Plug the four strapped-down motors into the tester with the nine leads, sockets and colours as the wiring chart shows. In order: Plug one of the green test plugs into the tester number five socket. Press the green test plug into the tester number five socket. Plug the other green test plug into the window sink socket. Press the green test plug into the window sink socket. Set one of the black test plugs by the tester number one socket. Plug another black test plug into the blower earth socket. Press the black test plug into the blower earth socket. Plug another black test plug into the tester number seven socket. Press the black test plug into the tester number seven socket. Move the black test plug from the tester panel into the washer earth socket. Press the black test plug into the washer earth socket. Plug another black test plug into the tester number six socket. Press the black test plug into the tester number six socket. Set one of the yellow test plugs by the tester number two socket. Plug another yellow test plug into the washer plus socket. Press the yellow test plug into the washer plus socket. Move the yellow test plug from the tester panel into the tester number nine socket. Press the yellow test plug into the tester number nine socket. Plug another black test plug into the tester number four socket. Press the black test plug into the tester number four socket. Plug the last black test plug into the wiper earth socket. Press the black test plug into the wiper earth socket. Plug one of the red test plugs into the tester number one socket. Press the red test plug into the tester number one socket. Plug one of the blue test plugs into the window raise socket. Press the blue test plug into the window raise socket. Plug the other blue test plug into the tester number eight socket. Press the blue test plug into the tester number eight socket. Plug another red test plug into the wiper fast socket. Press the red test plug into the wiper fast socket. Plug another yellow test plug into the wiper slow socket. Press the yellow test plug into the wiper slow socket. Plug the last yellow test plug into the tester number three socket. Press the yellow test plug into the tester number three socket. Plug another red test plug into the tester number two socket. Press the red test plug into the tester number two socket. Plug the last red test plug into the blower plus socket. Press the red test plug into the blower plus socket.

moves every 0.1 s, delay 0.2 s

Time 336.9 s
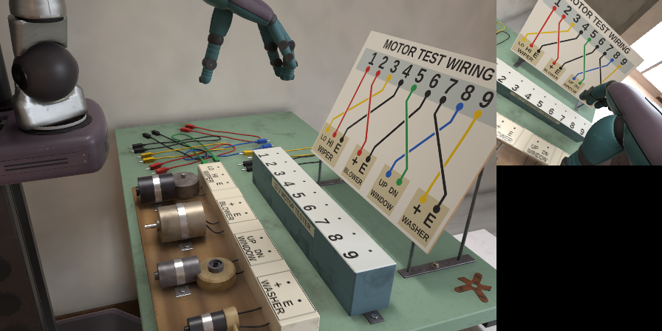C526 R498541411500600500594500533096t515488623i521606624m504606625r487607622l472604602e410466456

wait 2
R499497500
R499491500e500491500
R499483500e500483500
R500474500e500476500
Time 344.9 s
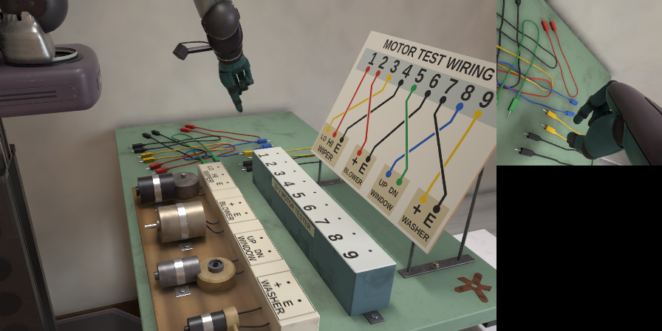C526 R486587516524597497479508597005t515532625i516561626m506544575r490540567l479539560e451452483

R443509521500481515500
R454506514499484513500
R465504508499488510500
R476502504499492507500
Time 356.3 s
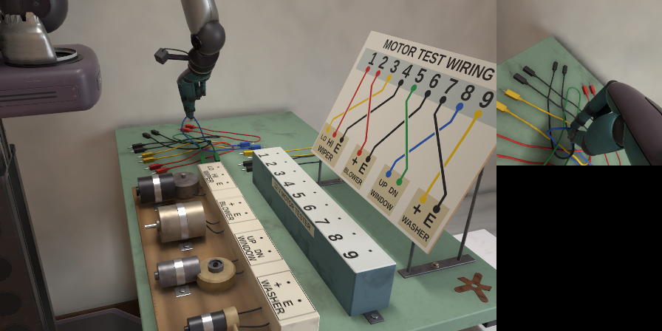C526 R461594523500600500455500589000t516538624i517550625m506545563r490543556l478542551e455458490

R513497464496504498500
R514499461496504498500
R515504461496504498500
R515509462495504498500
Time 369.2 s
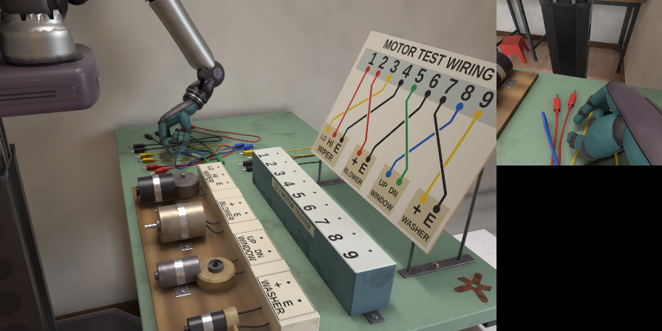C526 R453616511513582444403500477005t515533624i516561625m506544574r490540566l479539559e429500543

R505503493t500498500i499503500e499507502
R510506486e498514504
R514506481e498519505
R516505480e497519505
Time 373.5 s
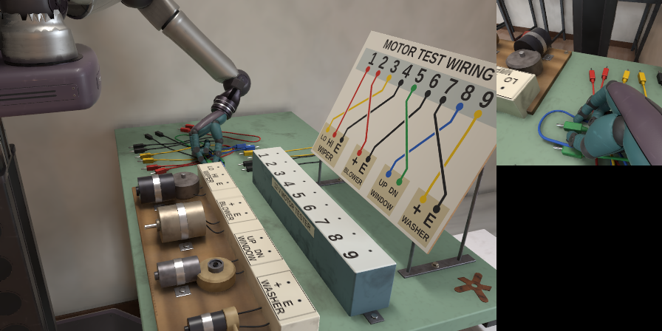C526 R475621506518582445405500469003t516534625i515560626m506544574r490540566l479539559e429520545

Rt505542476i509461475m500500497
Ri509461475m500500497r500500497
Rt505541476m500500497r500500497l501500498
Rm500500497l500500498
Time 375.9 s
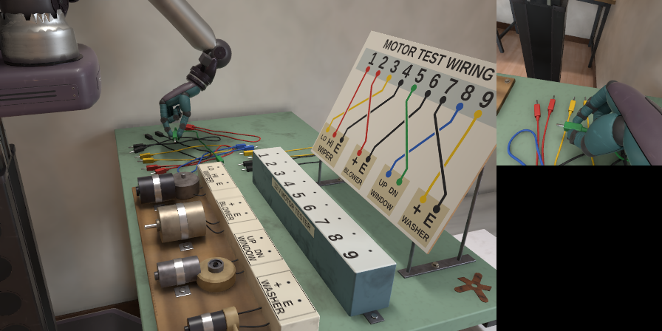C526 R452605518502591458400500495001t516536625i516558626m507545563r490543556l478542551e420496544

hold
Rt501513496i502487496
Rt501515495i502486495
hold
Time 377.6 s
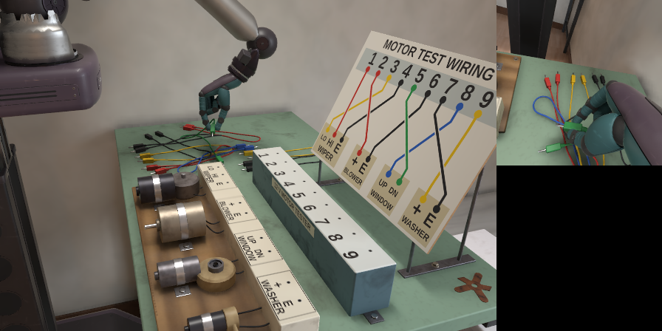C526 R482598513496598480402500519000t516536624i516558626m507545563r490543556l478542551e448491530

R545470460516516494500
R539468455516516493500
R532468450515517492500
R527468446515517492500
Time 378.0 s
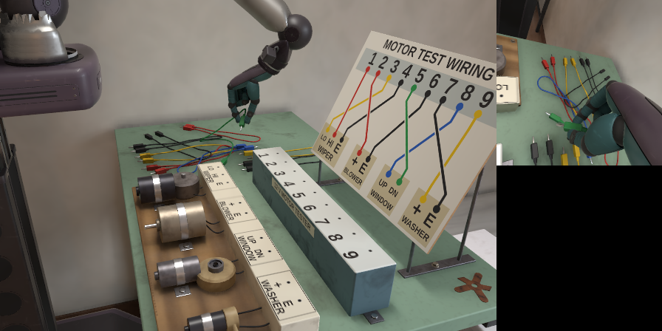C526 R500589502500600500407500537001t516536625i516558626m507545563r490543556l478542551e461485515

R525470444515517491500
R523472442514517490500
R522475441514517490500
R521477440513516489500
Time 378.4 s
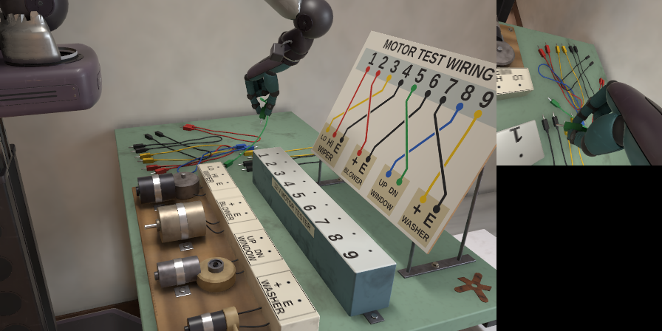C526 R511578485511598517417500555001t516536625i516558626m507545563r490543556l478542551e468477499

R520480439512516488500
R518483438512517488500
R517486437511517487500
R516489437511517487500
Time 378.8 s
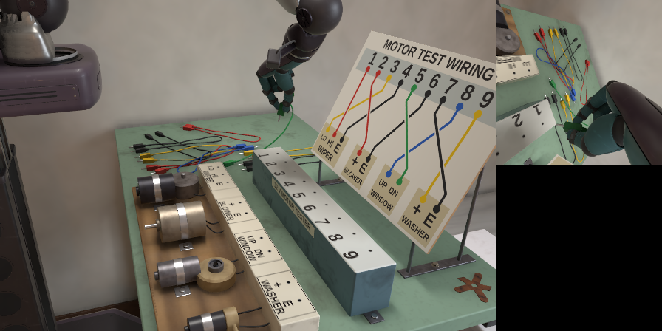C526 R519570465528592528429500571001t516536625i516558626m507545563r490543556l478542551e473474482

R516494437510517486500e510508451
R516502438509517485500
R514518450508517485500t501512496i502489496
R509537468507516485500
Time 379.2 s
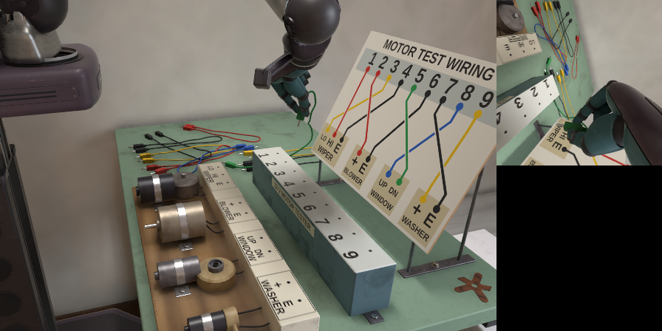C526 R526567444547582531445500584001t516536625i516558626m507545563r490543556l478542551e477476464

R504549486506515486500t501514495i502487495
R500552497505514487500t502517494i503483494
R498545501504511489500t502520492i504480492
R497537501502507493500t502523490i504477490
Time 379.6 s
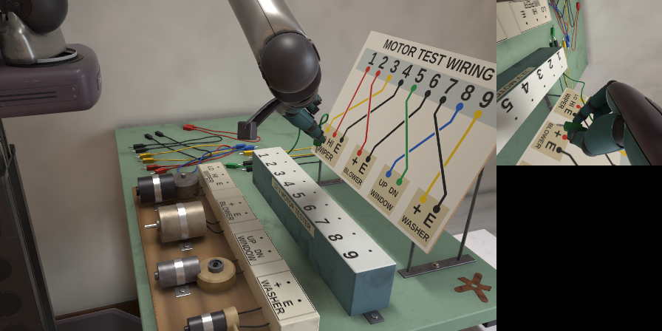C526 R530579433566570528461500592000t516536624i516558625m507545563r490543556l478542551e480485454

R498525501t502525489i503475488
Rt503517494i499481492
R499504501t504510497i499488496
Ri500489496
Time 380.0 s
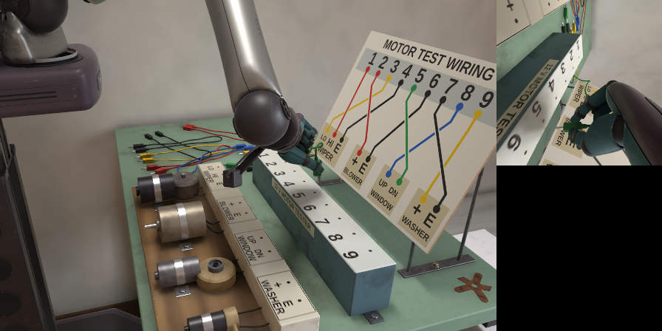C526 R530591433573564524469500595000t514538624i518558626m507545563r490543556l478542551e483490451

hold
Rt501510497i501489497
Ri502490497
hold
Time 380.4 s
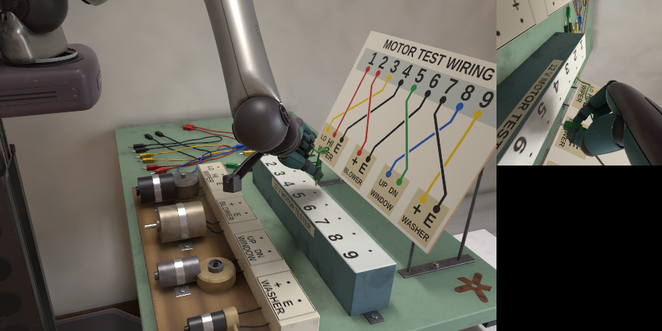C526 R530591433573564524469500595000t517537624i516558626m507545563r490543556l478542551e483491451

R499499501t500509497
R498499502i501491497
Rt500508497
Ri501492497m500500501l501499501
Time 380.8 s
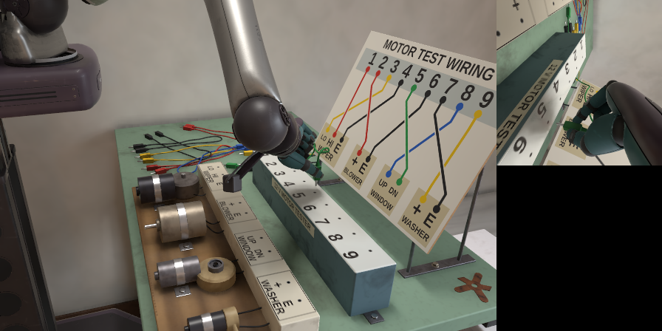C526 R530591433573564524469500595001t517536625i516558626m507545563r490543556l478542551e483491451

Rt500509497i501491497
Rt501511497i502490497
Rt501514496i502487496
Rt501514495i502486495m500500499l500501500
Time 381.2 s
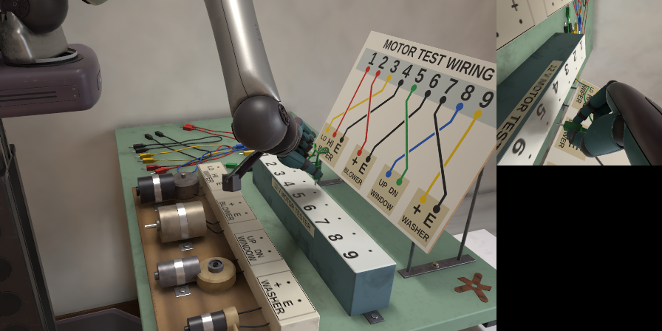C526 R530591434573564524469500595001t517536624i516558626m507545563r490543556l478541551e483490451

Rt501513496
Rt500512496i502487495
R499500500t500511497i502489496
R499503498
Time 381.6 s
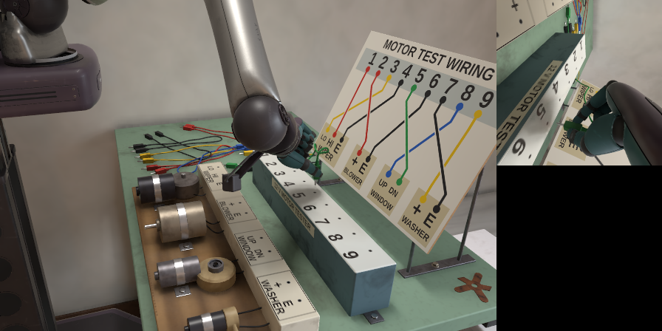C526 R530591434573564524469500595000t517536624i516558626m507545563r490543556l478542551e483490451

R498507495t501511497
R498508495
R498507497t501510497i502490497
R499506499
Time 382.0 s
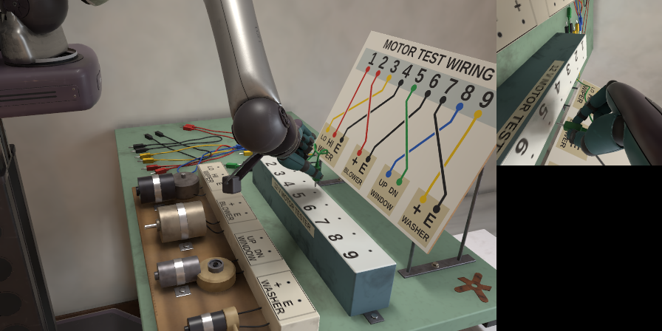C526 R530593433573564524469500595001t517536625i516558626m507545563r490543556l478542551e483492450

R499505500t500510497i501491497
R499504500t500509497
hold
Ri501491497
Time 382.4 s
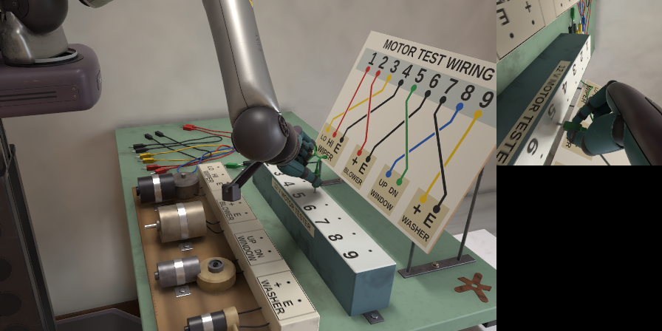C526 R530595432573564524469500595001t516536625i516558626m507545563r490543556l478542551e484494449

Rt501510497i501490497m500500501
Rt501513496i502487496
Rt502515495i503485495
R499497501t502517494i503482493
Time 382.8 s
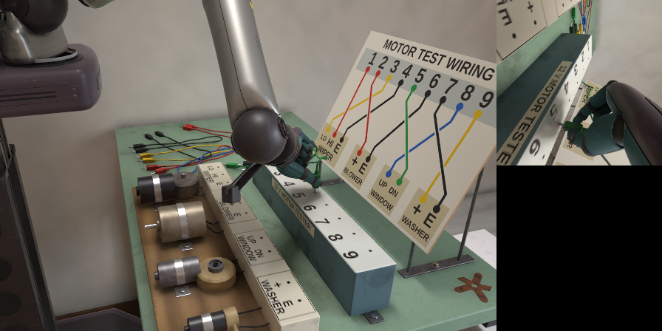C526 R530595432573564524469500595001t516536625i516559626m507545563r490543556l478542551e484494449

R499493501t502518493i503481492m500500499
R499492500t502515495i503484494
R499493500t501510497i502490497
Rt501508497i502492497
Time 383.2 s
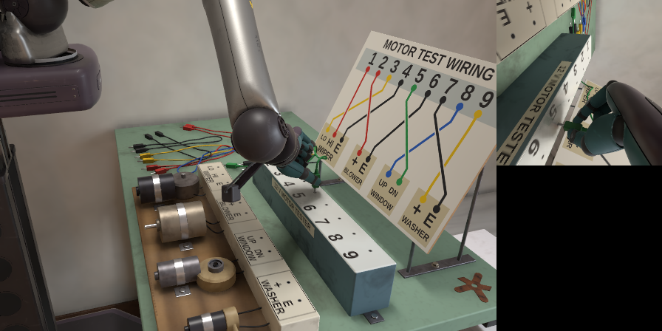C526 R530594432573564524469500595000t516537624i516558626m507545563r490543556l478542551e483493449

hold
Ri500491497m500500501
Rt501510497i501489497
Rt501515495i502485495
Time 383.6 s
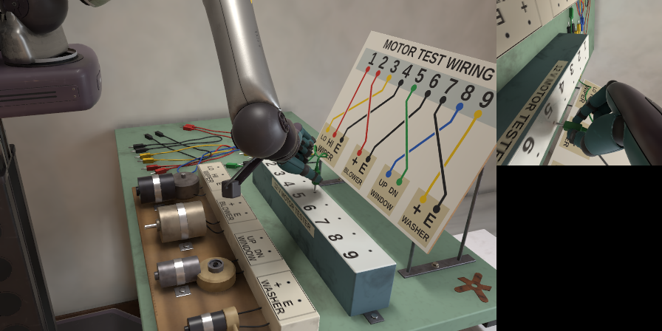C526 R530593432573564524469500595001t517536624i517558626m507545563r490543556l478542551e483492450

R500499502t501516495i503484494
R500498504t501515495i502486495m499500499
R500499504t501513496
R499501503i502488496
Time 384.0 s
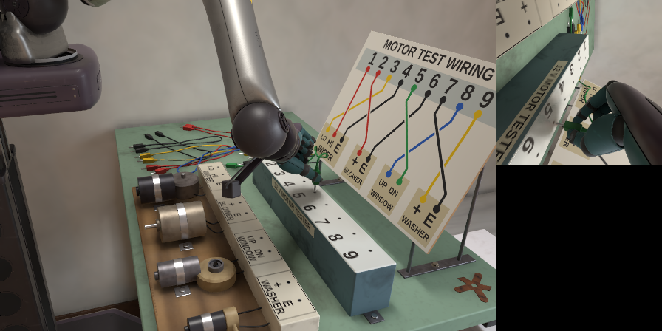C526 R530593433573564524469500595000t517536624i516558626m507545563r490543556l478542551e483492450

R499504501t501512496
R499505501t501511496i502489496
R499504500
Rt500510497i501490497
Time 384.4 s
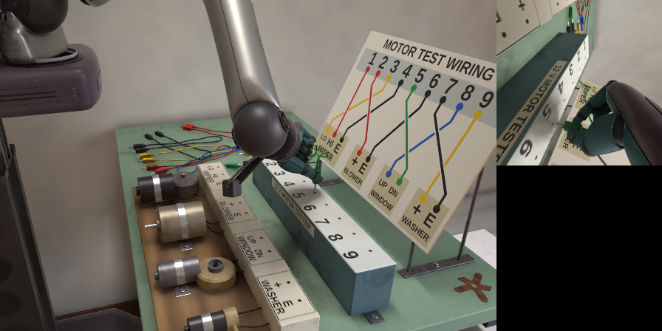C526 R530594434573564524469500595000t517536624i516558626m506545563r490543556l478542551e483493450

Rt501511497
Rt501514495i502486495
Rt502516495i503483494
Rt502517494i503482493
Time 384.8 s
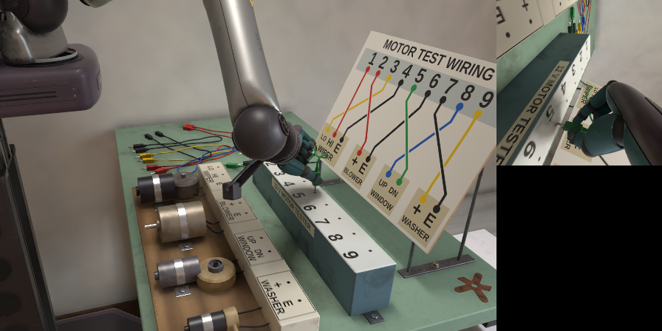C526 R530595433573564524469500595000t516537624i516559626m506545562r490543556l478542551e483493450

Rt503521492i504478491
R498499498t503524490i505475489
R498500497t503525489i505474488
R498502497
R499504498t502518493i503481492
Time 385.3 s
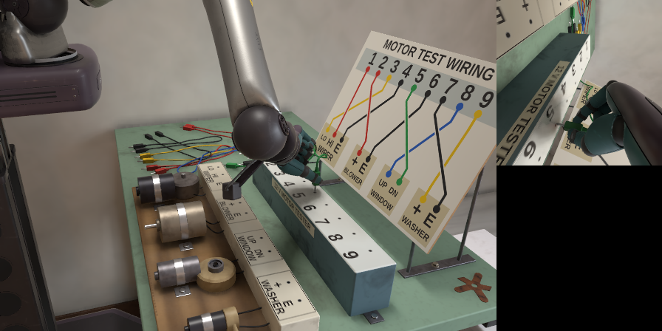C526 R530594433573564524469500595000t516537624i516558626m506545562r490543556l478542551e483493450

R499504499t503519492i504479491
R499504499t504522491i505476489
R500503500t503520492i504478491
R499503500t504522491i504476489
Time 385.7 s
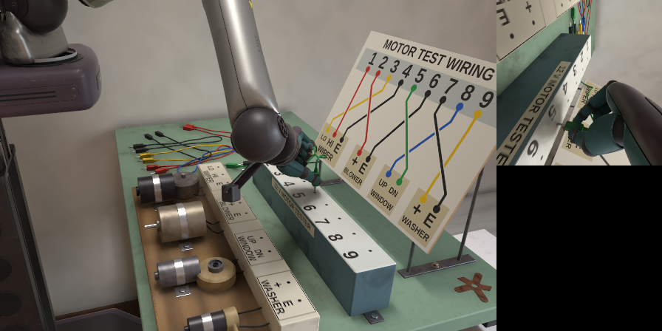C526 R530595433573564524469500595000t516537624i516558626m506545562r490543556l478542551e484494449

R499504500t504524489i505474488
R499504500
hold
Rt504524490
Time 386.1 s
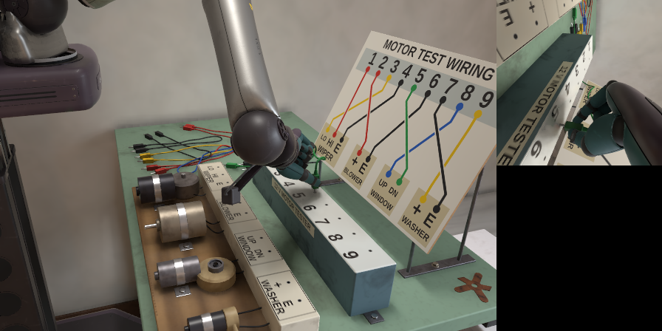C526 R530596432573564524469500595000t516537624i516558626m506545562r490543556l478542551e484495449

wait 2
Rt502513496i502487495
R499500500t500501500i500500501
Rt500498500i500502500
R499499500t500496500i499504500
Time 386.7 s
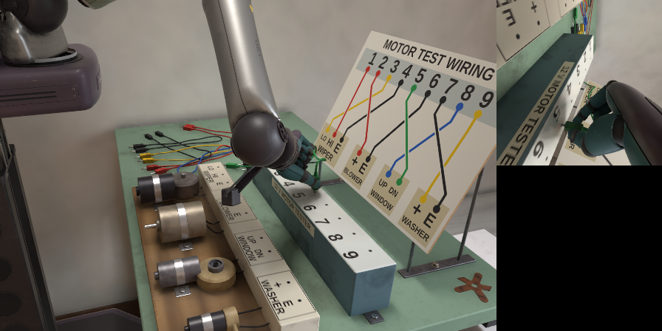C526 R530596432573564524469500595000t515537624i516558626m506545562r490543556l478542551e484495449

R500493501i500502499
R499487502
R499484502m500499504r500498503l501498502
R499485502r500499503l500499503
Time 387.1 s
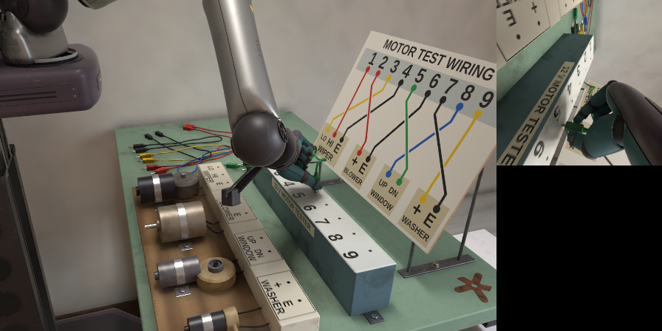C526 R530596432573564524469500595005t515533624i515562626m506545562r490543556l478542551e483493449

R499490501m500499508r500498507l501498505
Rt500499500m500500505l500499504
Rr500500504
R499499501m500500502r500500502l500500502
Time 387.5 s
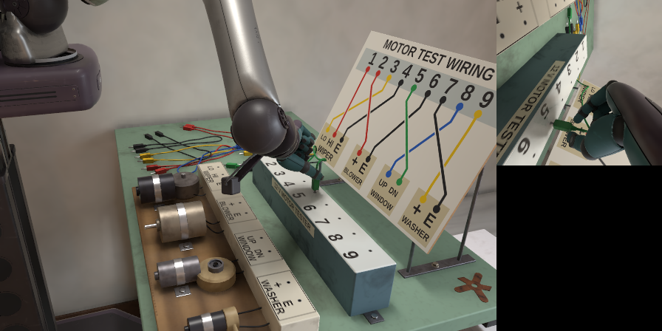C526 R530591433573564524469500595005t515533624i516562626m506544568r490541561l478540555e483491450

Rm500500502r500500502
Rm500500502l500500502
Rt500504500i501494500m500500503r500499502l501499502
hold
Rt500504500i501494500
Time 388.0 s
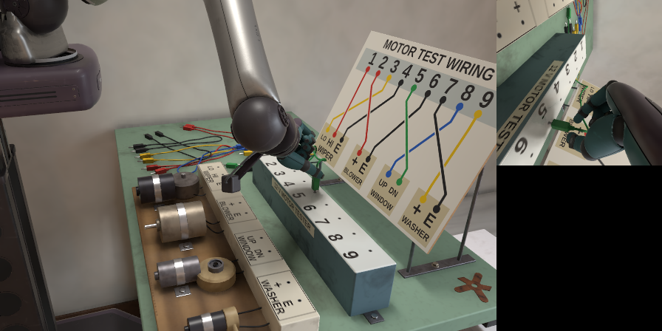C526 R530591433573564524469500595005t515532624i516561626m506544572r490541565l478539559e483491450

Rt500504500i500494500
Rt500504500i500494500
Rt500504500
Rt500504499i501493498
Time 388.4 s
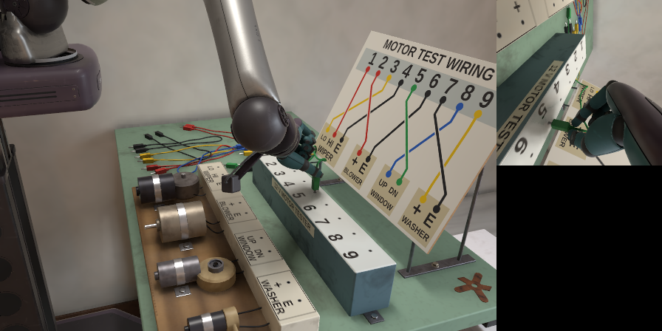C526 R530591433573564524469500595000t515537625i516555626m506544574r490540566l479539560e483491450

R499500500t501511496i502486495m500500498r500500498l500501498
R499501500t502518493i504480492m500500497r500500497l500500497
R499503499t502519493i504480492m500500497l501500497
R500504499m500500497r500500497l501500497
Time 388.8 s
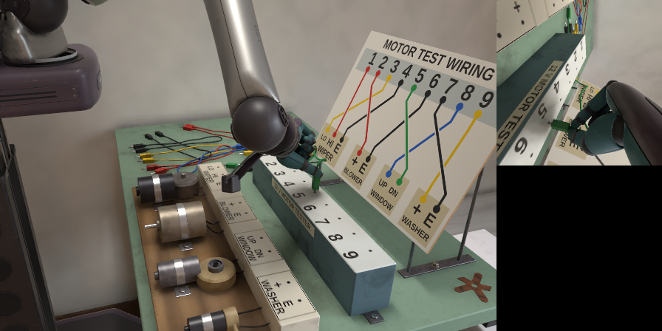C526 R530591433573564524469500595000t515537624i516553626m506544572r490540565l479539558e483491450

R500506498m500500497r500500497
R500508498m500500497l500500498
R499509499m500500497r500500497l500500498
R499510499t504515495i503483493m500500497l500500498
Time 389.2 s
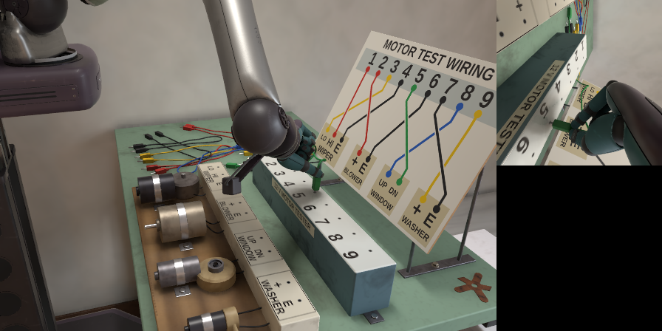C526 R530592433573564524468500595000t513538624i516552626m506544569r490540561l479539555e483492450

R499512499t504509497i502489496m500500497r500501498l500501498
Rt504508498i502490497m500500499l500501500
R500512498
Rt504510497i502488496m500500502r499501501
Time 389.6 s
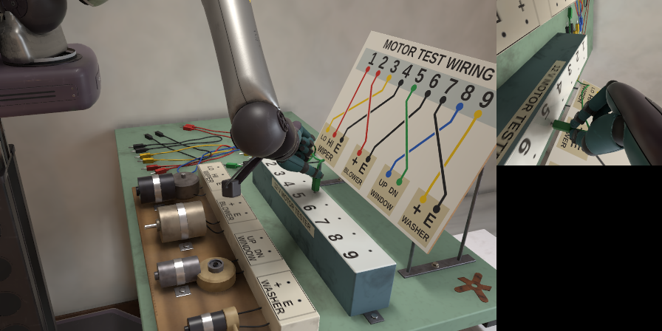C526 R530593433574563525468500595000t512537624i517553626m506544565r490540559l479540553e483492449

Rt504511496i502487495m500500501
Rt504513496i502486495r500501500
Ri502485494r500501499
Rt504514495m500501499
R500504500t504509497i502491496m500500501r500500501l500500501
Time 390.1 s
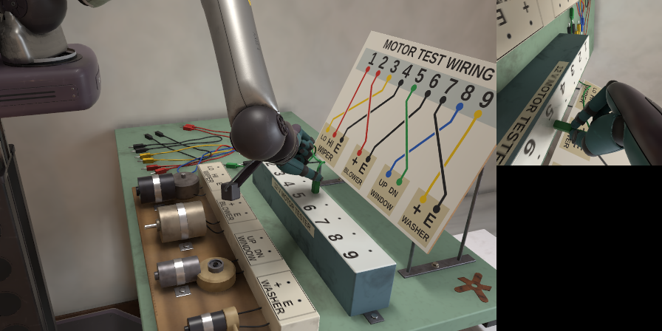C526 R529594433573563524468500595000t512537624i516552626m506544567r490542559l479540554e483493449

R500501500t503500499i500502499m500500505r500500502l501499503
R500499500t503493500i499510499m500499508r500497504l500499506
R499497500t503493501i499511500m500500506r500497504
Rt502493501i499511500m500500503r500498503l500499502
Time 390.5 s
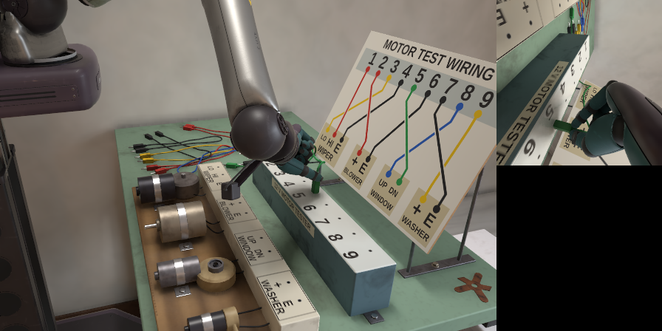C526 R530594433573564524469500595000t514536624i516555625m506544571r490541561l479539557e483493449

Rt500497500i499505500m500500501r500500502l500500501
Ri500501500
R496497499r500501501
R485489496r500501501
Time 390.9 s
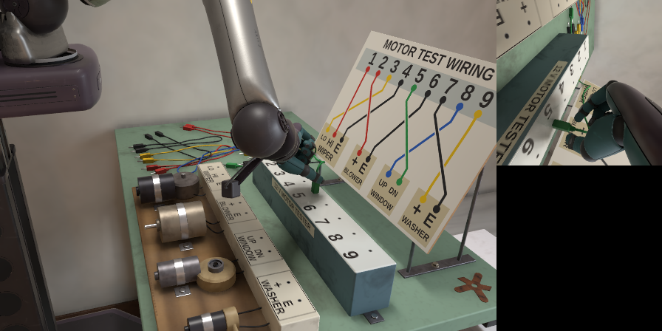C526 R530593433573564524469500595009t515530624i515564625m506544574r490539565l478539559e483492450

R473479493500501501500r500501501l501500500
R468465497499504506500e488467515
R470457506497507511500
R476457523496510516500
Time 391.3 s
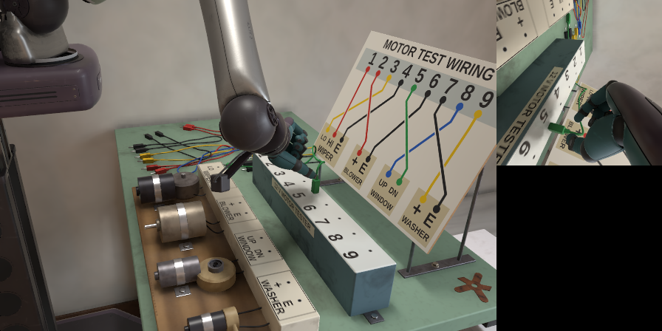C526 R523587431572566522470500595009t515530624i516564625m506543574r490540566l479539560e481486450

R480464539496511518500
R482475551496511520500
R483484556497512520500
R483490557498512520500
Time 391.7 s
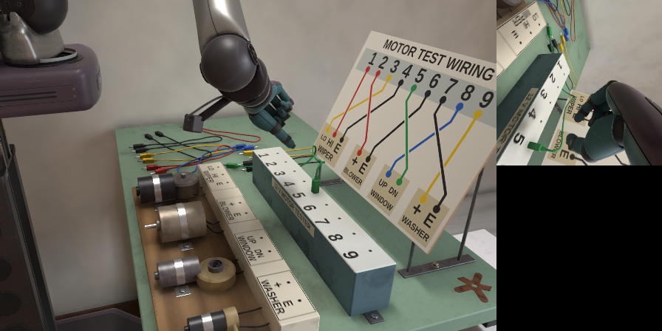C526 R515575441560579511482500598009t515530624i516564625m506543574r490540566l479539560e472470467

R483494558498512520500
R483496558499512520500e470483546
R484499558500512520500e472488543
R484502558501512520500
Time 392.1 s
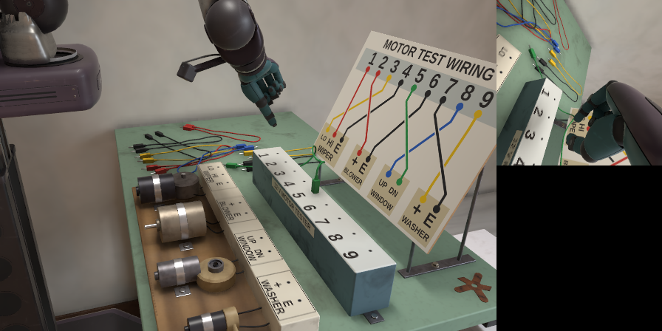C526 R509573460540592501496500600009t515530624i516564625m506543574r490540566l479539560e462461484

R484506556501512520500
R485512554502512520500
R486520552503512520500
R488530546504512520500
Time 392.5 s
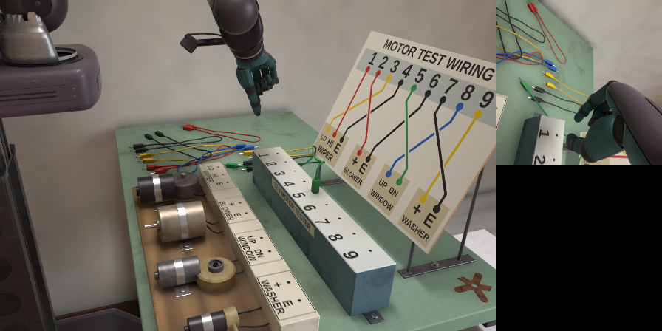C526 R503575480517598498511500599009t515530624i516564625m506543574r490540566l479539560e454460496

R490539539504512520500
R492547530505512519500
R494552522506512519500
R496554515506511518500e536550503
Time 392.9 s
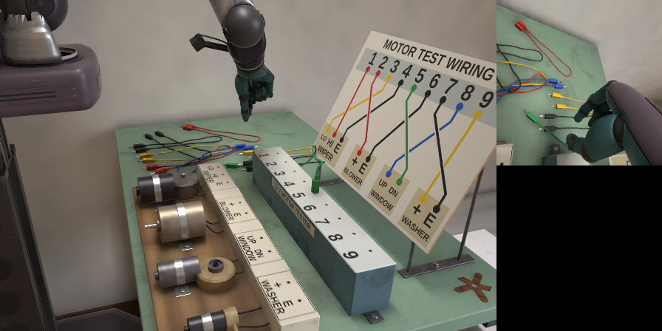C526 R498588494493600501525500597009t515530624i516564625m506543574r490540566l479539560e458468502

R498553511507511517500e535552499
R499548507506510515500
R499541503506509512500
R499526501
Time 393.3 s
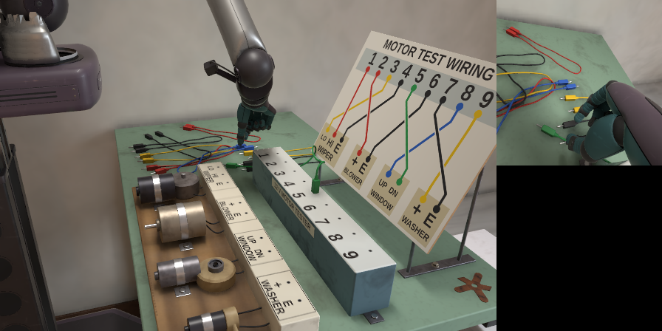C526 R497606499473596510537500593009t515530624i516564625m506543574r490540566l479539560e470485503

R499513500502503503500
hold
hold
hold
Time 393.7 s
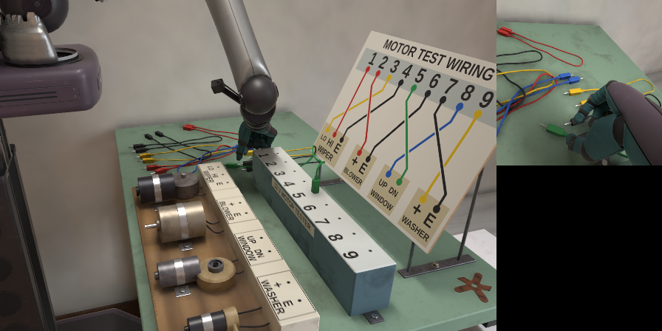C526 R496612500468593515541500591009t515530624i516564625m506543574r490540566l479539560e474491501

hold
hold
R500499498
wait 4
R491507502
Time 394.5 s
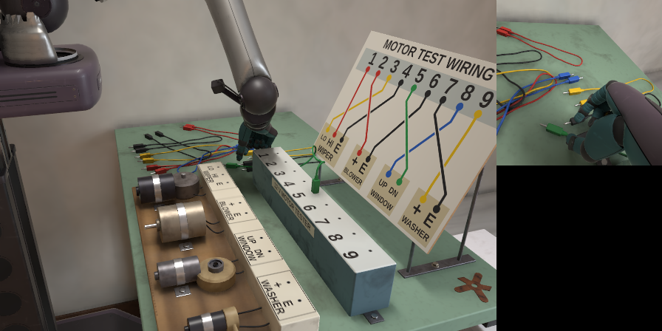C526 R496612500468593515542500591009t515530624i516564625m506543574r490540566l479539560e474491501

R484514505500501500500
R481519506
R486520505
R492518502
R496514501
